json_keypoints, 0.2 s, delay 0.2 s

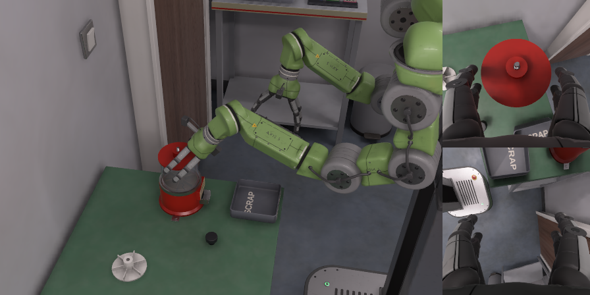R 392 -171 194, 18 14 -97, 98 -14 16, 126, tips 18 -74 147, 18 74 147, -18 74 147, -18 -74 147. L 630 50 179, 59 -16 -79, -26 -97 1, 126, tips 18 74 147, 18 -74 147, -18 -74 147, -18 74 146. Base. Camera 289 1171 1212, 15 -75 -65, -98 -19 -1
{"right": {"points": [370.8, -187.9, 310.4, 320.9, -160.7, 181.9, 463.7, -180.9, 205.2], "thumb": [18.4, -73.8, 146.7], "index": [18.4, 73.7, 146.7], "middle": [-18.4, 73.7, 146.7], "ring": [-18.4, -73.7, 146.7]}, "left": {"points": [559.4, 69.7, 274.2, 611.0, -20.4, 179.5, 649.0, 120.7, 178.8], "thumb": [18.3, 73.9, 146.6], "index": [18.4, -73.5, 146.7], "middle": [-18.4, -73.8, 146.8], "ring": [-18.4, 74.1, 146.3]}, "base": [0.0, 0.0, 0.000]}

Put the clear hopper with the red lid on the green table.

{"right": {"points": [371.0, -188.0, 310.2, 321.1, -160.7, 181.7, 463.9, -181.0, 205.0]}, "left": {"points": [574.7, 65.8, 251.1, 627.0, -24.1, 156.7, 665.0, 117.0, 156.5], "thumb": [18.3, 73.8, 146.7], "index": [18.4, -73.4, 146.8], "middle": [-18.4, -73.7, 146.9], "ring": [-18.4, 74.2, 146.3]}, "base": [0.0, -0.1, 0.000]}
